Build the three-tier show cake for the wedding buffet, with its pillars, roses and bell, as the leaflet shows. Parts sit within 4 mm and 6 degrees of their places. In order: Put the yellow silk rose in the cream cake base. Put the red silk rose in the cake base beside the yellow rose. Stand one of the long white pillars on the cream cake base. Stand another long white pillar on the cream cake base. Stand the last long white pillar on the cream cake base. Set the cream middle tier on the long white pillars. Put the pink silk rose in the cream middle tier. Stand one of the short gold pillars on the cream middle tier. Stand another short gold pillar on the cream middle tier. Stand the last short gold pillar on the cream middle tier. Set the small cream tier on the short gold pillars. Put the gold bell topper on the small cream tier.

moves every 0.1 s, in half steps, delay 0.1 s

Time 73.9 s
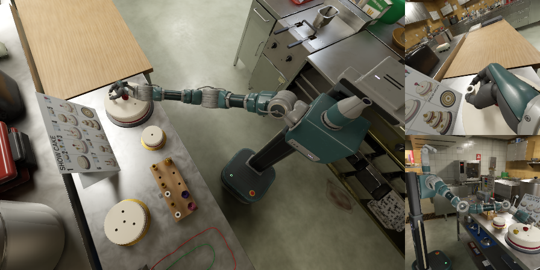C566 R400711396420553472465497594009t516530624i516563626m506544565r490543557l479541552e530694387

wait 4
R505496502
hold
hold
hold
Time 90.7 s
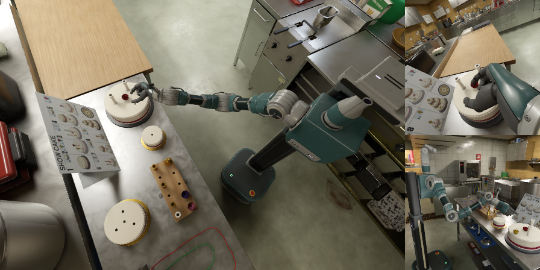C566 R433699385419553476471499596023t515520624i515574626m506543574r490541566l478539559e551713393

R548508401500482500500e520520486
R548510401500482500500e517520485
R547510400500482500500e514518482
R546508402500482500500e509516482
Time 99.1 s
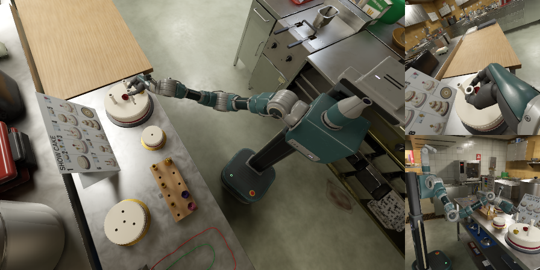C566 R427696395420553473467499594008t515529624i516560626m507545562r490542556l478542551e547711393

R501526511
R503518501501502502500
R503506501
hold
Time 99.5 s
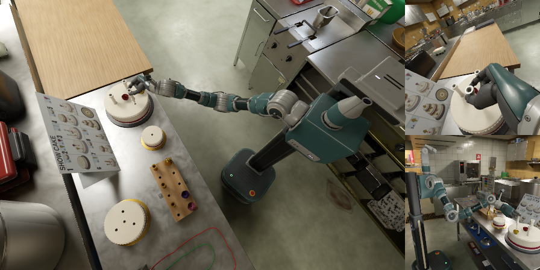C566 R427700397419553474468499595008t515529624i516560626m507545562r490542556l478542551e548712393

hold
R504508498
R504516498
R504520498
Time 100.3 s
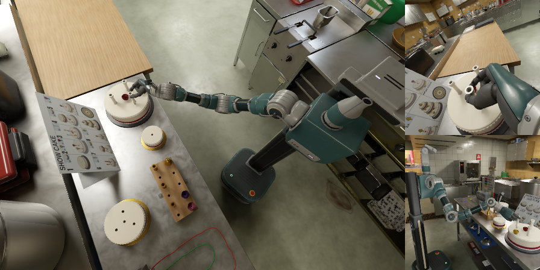C566 R427707397419553474469499595008t515529624i516560626m507545562r490542556l478542551e550714392

R504524498
R502514499
hold
hold
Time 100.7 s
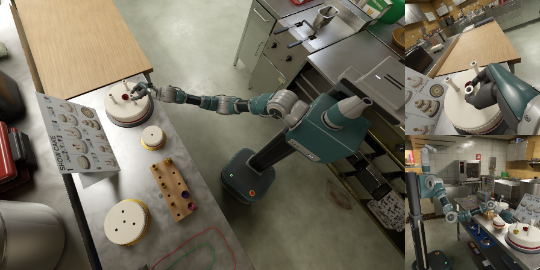C566 R427711397419553474469499595008t516529624i516560626m507545562r490543556l478542551e552715391

Rt502511497i502488496
Rt500504499i500496499
Rt500499500i500501500
Rt500499500
Rt500498500i500502500
Rt500498500i499502500
Rt500495500i499507500m500500502r500499501l500499501
Rt500491500i500512499r500499504
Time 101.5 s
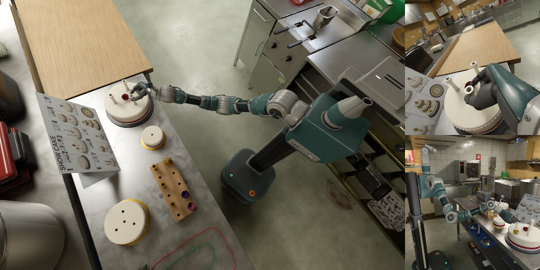C566 R427711397419553474469499595013t516526624i515563626m507545562r490543556l478542551e552715391

Rt500494500i500510499m500500505l501498505
Rt499498500m500499508r500499507l501499504
Ri500501500m500498508
Rt500501500m499499506r500499505l501499503
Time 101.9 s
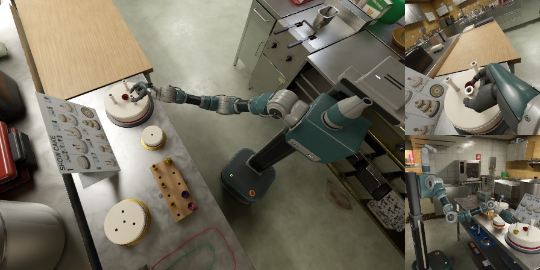C566 R427711397419553474469499595024t515520624i515574625m507544569r490541562l478540555e552715391

R504496500m499500503r500500502l501499503
R504482500r500500502
R504466498502500499500m500500501l500500502
R504456494508496494500
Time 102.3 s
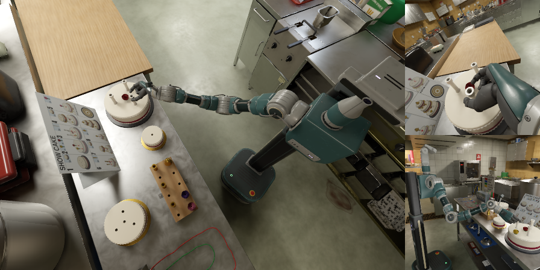C566 R427708397419553474469498595023t515520624i515574625m506543573r490541566l479539559e551714391

R507458488514490489500e484470528
R510462480522486485500e485466534
R512470474527484483500e486464531
R514472469527482483500
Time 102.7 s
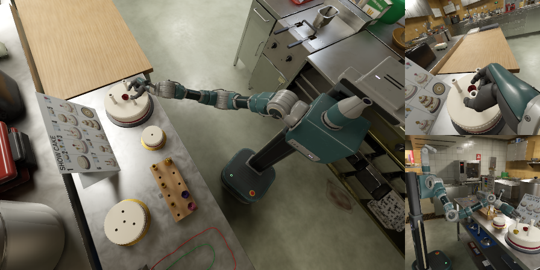C566 R428701393428565476459488591023t515520624i515574625m506543574r490541566l479539559e548708397

R514474464527480483500t500497500i500502500
R514476460526480481500t500491500i500508500
R515476457526482481500t500486500i500513500
R517476456527480483500t500483500i500517500
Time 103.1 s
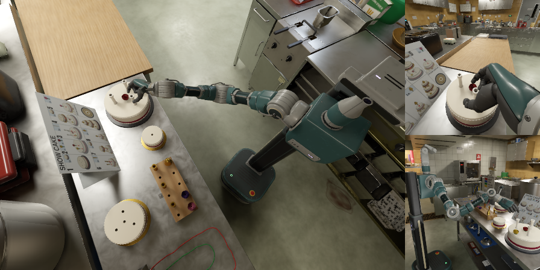C566 R431696385441579482445477580034t515513625i515581626m506543574r490541566l479539559e544700401

R516478455527480483500t500482500i500518500
R517480452526480481500t500482499i500517499e477452516
R518480449526478481500t500486498i500513498e476448514
R520482448527478483500
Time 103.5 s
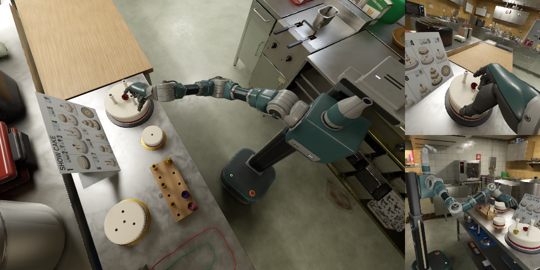C566 R435693375455589491430471565067t515491624i515603625m506543574r490541566l479539559e539690404

R519482447525478483500t500496499
R518484445524478482500
R519484442524478482500
R519486442523478484500
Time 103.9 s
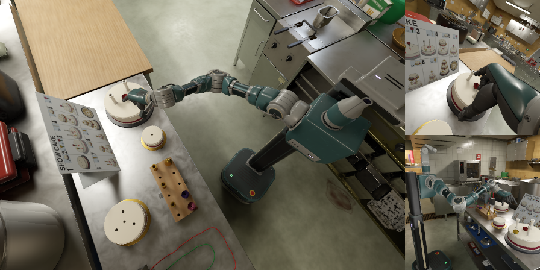C566 R439690363468595503416470546071t515487623i515604624m506543574r490541566l479539559e533678405

R519488442523476484500e475424499
R518490449521478483500e479428497
R518490458517482485500e481468485
R517494456516482488500e479516466
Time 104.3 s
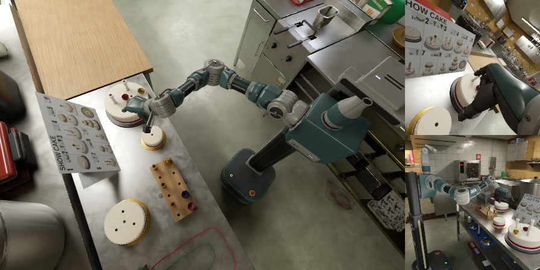C566 R442688353477596513408474529071t515487623i515604624m506543574r490541566l479539559e529666404

R518496445520478486500e475532452
R517494439523476484500e473532444
R519492438523474484500
R521496439521474483500
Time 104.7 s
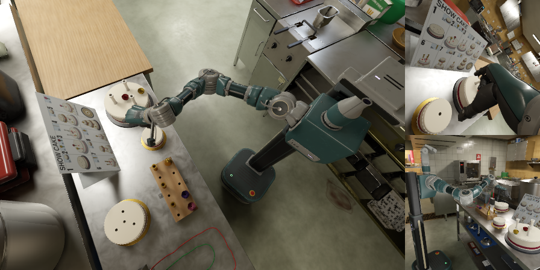C566 R446687340485595527402483507071t515487623i515604624m506543574r490541566l479539559e522672391

R522496440521474483500
R520496439522474485500
R520498439522474485500
R521500441522472485500
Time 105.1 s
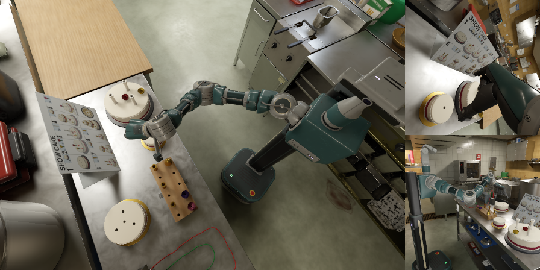C566 R450687329489592539401494488071t515487623i515604624m506543574r490541566l479539559e519675381

R519500442520472486500
R520502444520472486500
R520502444520472486500
R520504444520472486500
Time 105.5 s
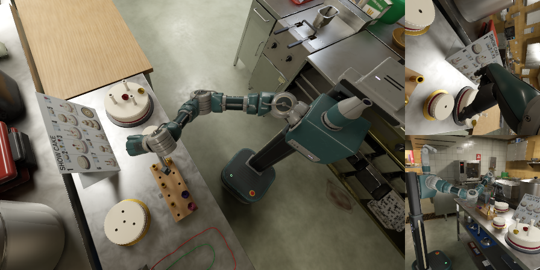C566 R454687317490586551406508468071t515487623i515604624m506543574r490541566l479539559e516676369

R520504446520472486500
R519504447518470487500
R517504447518470487500
R518506449518470487500
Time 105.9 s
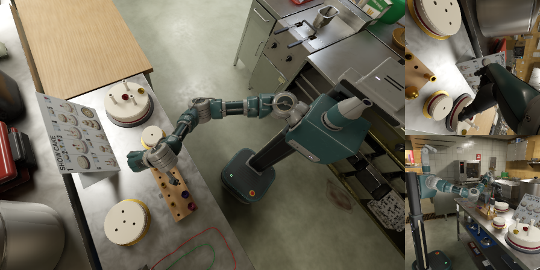C566 R457688305486578561417524450071t515487623i515604624m506543574r490541566l479539559e514675358

R519508451518470487500
R518508454516470488500
R518508454516470488500
R516508455516468488500
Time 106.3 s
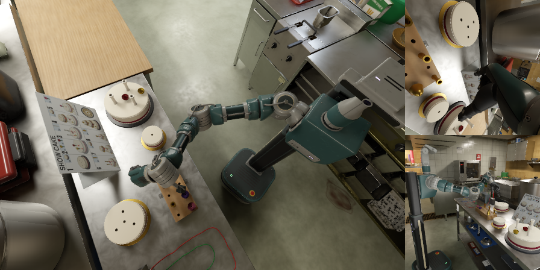C566 R460690293478570568435541436071t515487623i515604624m506543574r490541566l479539559e514674347

R517508456516468488500
R516508459517468490500
R517510461515468490500
R515510462514468489500
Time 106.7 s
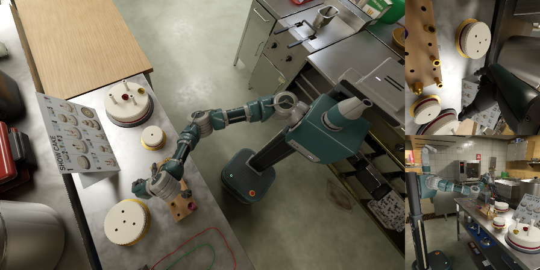C566 R463692284467564570456555429071t515487623i515604624m506543574r490541566l479539559e515673339

R514510464514468489500
R514512464515466490500
R513512467515466490500
R512510470513468489500
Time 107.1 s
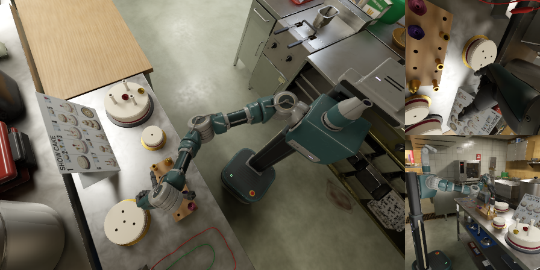C566 R465694277456559568476565428071t515487623i515604624m506543574r490541566l479539559e516672334

R513510472513468489500
R512512474514466491500
R510512475514466491500
R511512477511466490500
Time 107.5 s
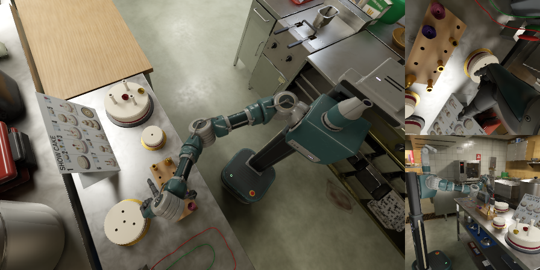C566 R466697271444556561499574432071t515487623i515604624m506543574r490541566l479539559e517672330

R511512477511466490500
R508512480512466492500
R508512480512464492500e503496492
R507512483512464492500e501492497
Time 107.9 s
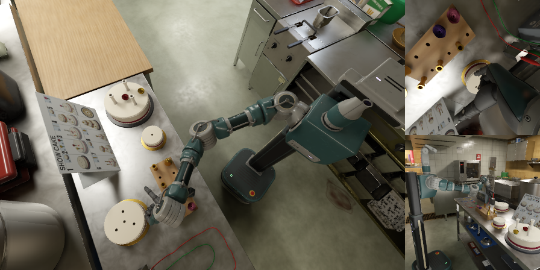C566 R467700265434555550521579442071t515487623i515604624m506543574r490541566l479539559e518672327

R506512486510464493500e500496496
R507512488510466493500
R508512489510466493500
R506512488510464493500
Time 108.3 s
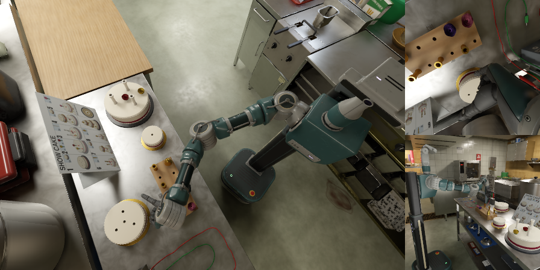C566 R468703261424556534541581459071t515487623i515604624m506543574r490541566l479539559e518671326

R505510491510464493500
R504510494508464494500
R504510494508464494500
R505510496508464494500
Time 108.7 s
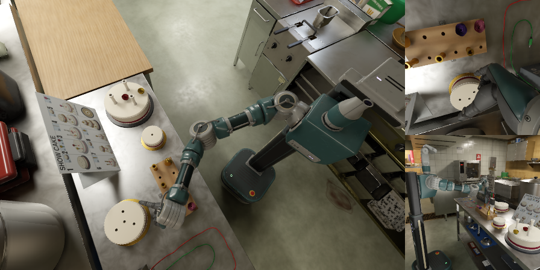C566 R468706259420558516554581478071t515487623i515604624m506543574r490541566l479539559e518672327

R503508496509464496500
R501506497507464497500
R502504499507466497500
R503504501505472496500
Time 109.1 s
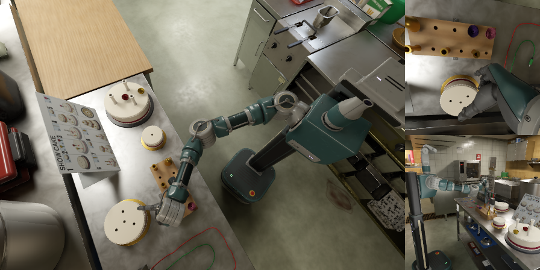C566 R468708257420560500560580496071t515487623i515604624m506543574r490541566l479539559e517672329

R503502501503480496500
R503500501502486499500
hold
hold
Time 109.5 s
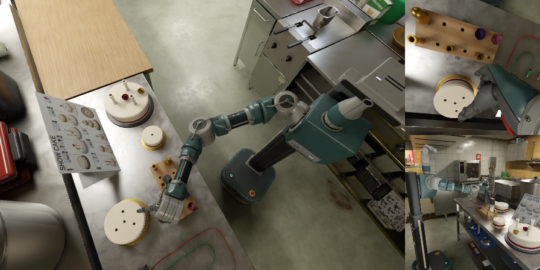C566 R468709257422561490561579507071t515487623i515604624m506543574r490541566l479539559e517672331

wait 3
R503498501
hold
hold
B502499500
B510498500
B521497500
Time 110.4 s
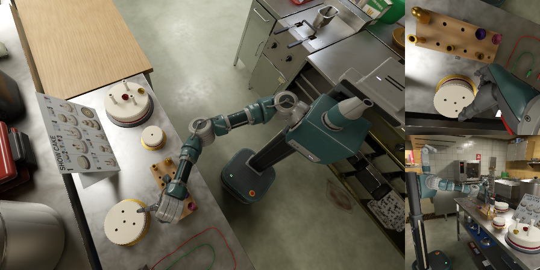C566 R467709257422561490561579507071t515487623i515604624m506543574r490541566l479539559e517672331

R498502496502500499500 B529496500
B530496500
B522497500
R509494505
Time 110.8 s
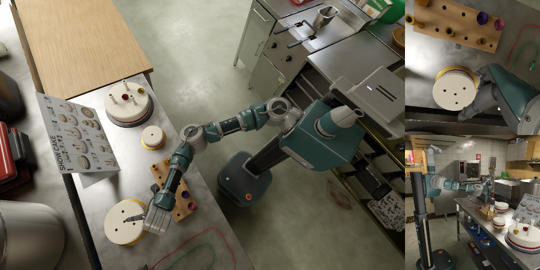C566 R456710247422562491562578508071t515487623i515604624m506543574r490541566l479539559e507672322

hold
hold
hold
hold
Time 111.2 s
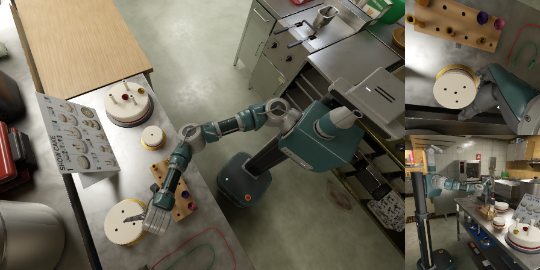C566 R458708249422561491561579507071t515487623i515604624m506543574r490541566l479539559e507672323

hold
hold
hold
hold
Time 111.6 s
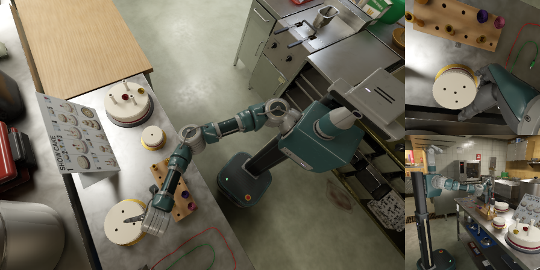C566 R458709248422562491561579507071t515487623i515604624m506543574r490541566l479539559e507672322

hold
R503518501
R504540500
R504558498
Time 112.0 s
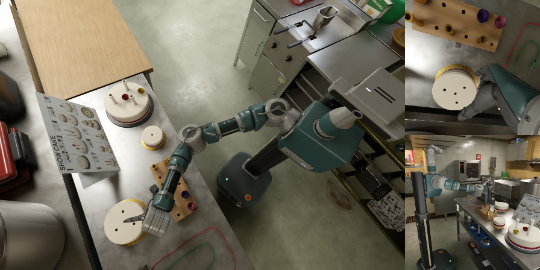C566 R458713248422562491561579507071t515487623i515604624m506543574r490541566l479539559e507674322

R504566498
R504558500
R504540500
R504520500
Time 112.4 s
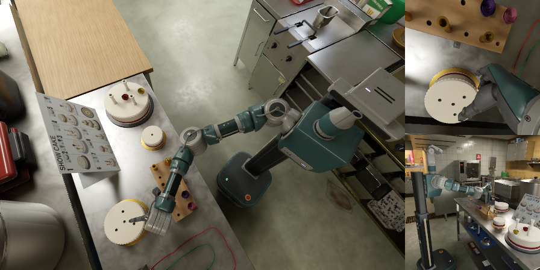C566 R458725248422562491561579507071t515487623i515604624m506543574r490541566l479539559e509678322

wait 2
R503498501
hold
Ri501502499m500500504
Ri504502500m499502521
Ri507502500m499523543
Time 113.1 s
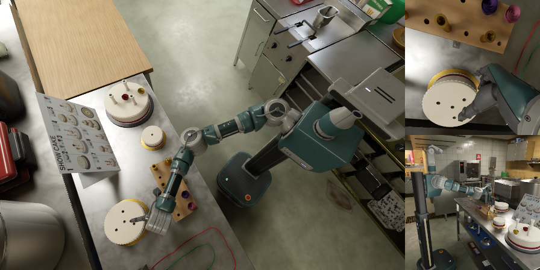C566 R458726248422562491561579507071t515487623i516603625m506543576r490541566l479539559e509679322

Ri507503499m500555545
Rm501554530
Rm501538510
Ri501503499m501519500
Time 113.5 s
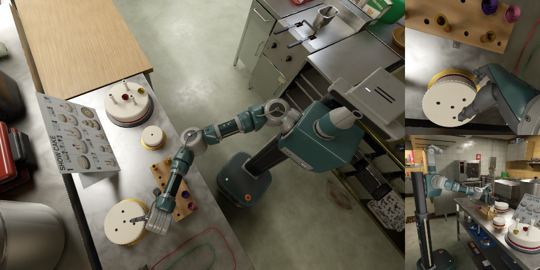C566 R458726248422562491561579507093t515488623i523603625m505587625r490541566l479539559e509679322

hold
R503502501t500502500i501502499m500504499
R498516501t500502501
R494534501m500499500
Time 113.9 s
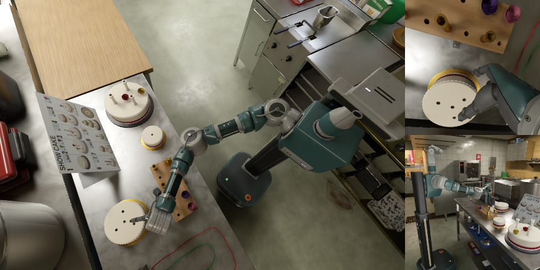C566 R458727248422562491561579507096t515488623i523603625m506606625r490541566l479539559e509679323

R494540501501500502500
R494536501
R494526501
R494518501
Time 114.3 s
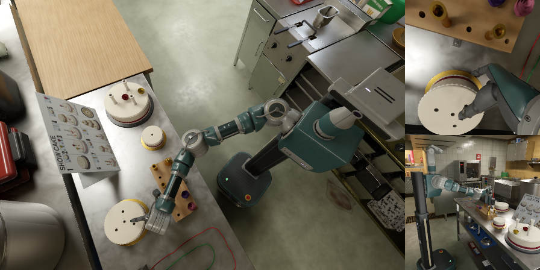C566 R456735248422561491561579508096t515490624i524600626m506605625r490541566l479539559e510682321

R494514501
R496512500i500505498
R498506501i500506498
Ri500507498
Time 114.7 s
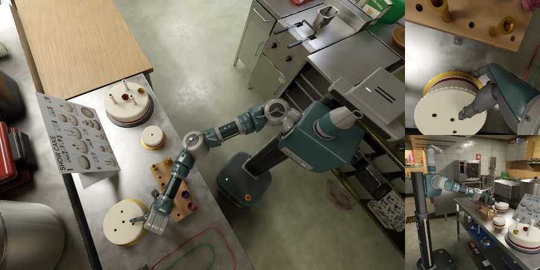C566 R454738248422562491561579508096t515490624i524600626m506602625r490541566l479539559e511683320

R501498502499500512500i500508497m500503500
R503492501499502521500m500503500
R507490501502508528500i500506498m500501500
R511486499505514533500
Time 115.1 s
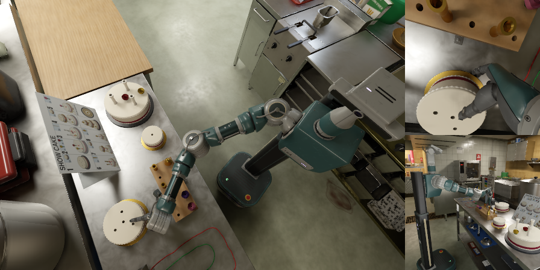C566 R454736248417554492554584507096t515490624i523606624m506605625r490541566l479539559e511684322

R512486497510520531500
R510488493513526527500i501499500m500498500
R507490492513528523500i500496501m500497500
R505492493511530519500i500496501
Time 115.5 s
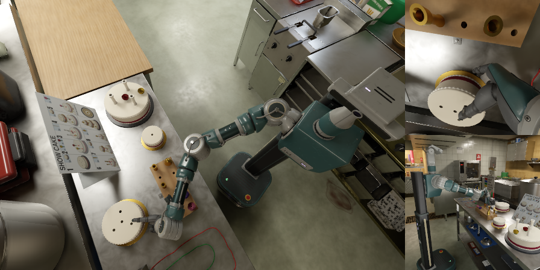C566 R455733248407535509536593506096t515490624i524607624m506606625r490541566l479539559e514684313

R503494496506532517500i500498501m500497501
R504496500499532516500i500498501
R504496509485522516500i500499501
R505496515472510516500
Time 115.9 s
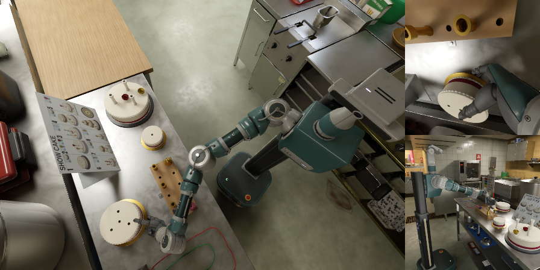C566 R456732248408525530527596503096t515490624i524605625m506605625r490541566l479539559e518683305

R503498521468500516500m500498500
R502500519468492516500
R498500514472482511500
R492500511481472507500
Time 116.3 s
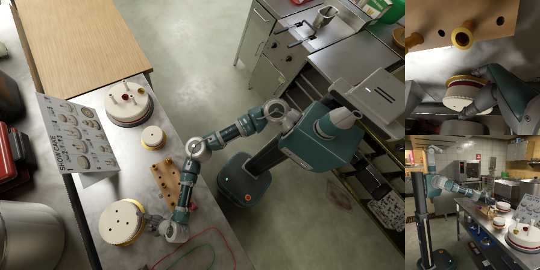C566 R456732251405521524515596478096t515490624i524602625m507604625r490541566l479539559e512688323

R486498507490466503500e481492562
R484498503496464502500
R482498500501464502500
R485500501504466500500i500502499m499500500
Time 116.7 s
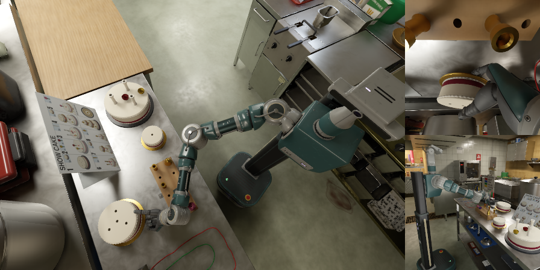C566 R453732252402520502519595475096t515490624i524602625m507603625r490541566l479539559e510687333

R489496501504478500500m500501500
hold
Ri500503499
Ri500504499m500501500
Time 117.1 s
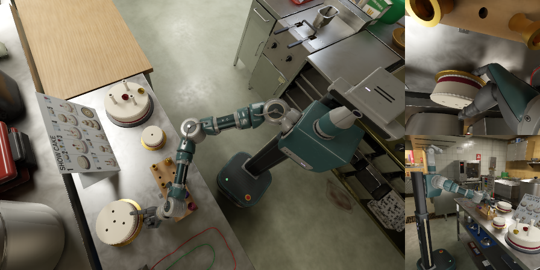C566 R450732251403520486523596481096t515490624i523601626m506604625r490541566l479539559e508685337

Ri500505498
hold
hold
R497494495510492493500i500499500
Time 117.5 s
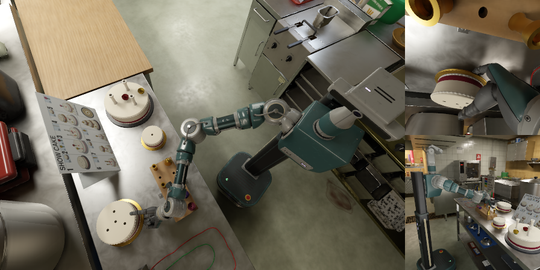C566 R450732251403520486522596481096t515490624i524606624m506605625r490541566l479539559e508685337

R493492490520484486500i500498501
R492490488525480483500i500495502m500498500
R492492488523482484500i500494502m500499500
R496494491514490491500i500498501
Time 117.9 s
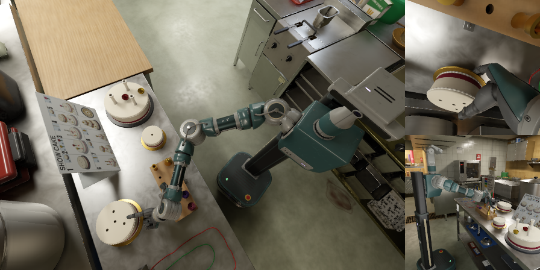C566 R449732249407530480531595496096t515490624i524605624m506605625r490541566l479539559e508682334

R499496498505496497500
hold
Rt500505501m500497500
Rt500508501i500499500m500495500
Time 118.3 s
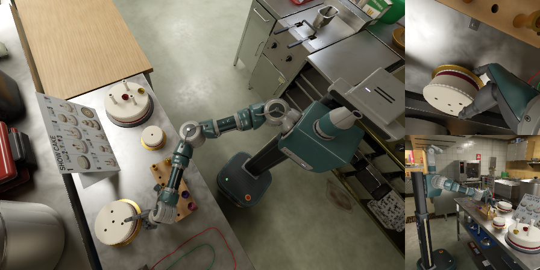C566 R448731248409535477535593503096t515490624i524605625m506604625r490541566l479539559e507681331

Ri499500500m500495500
Rt500505500i500501500m500495500
Rt500504500m500495500
Rt500504500m500499500
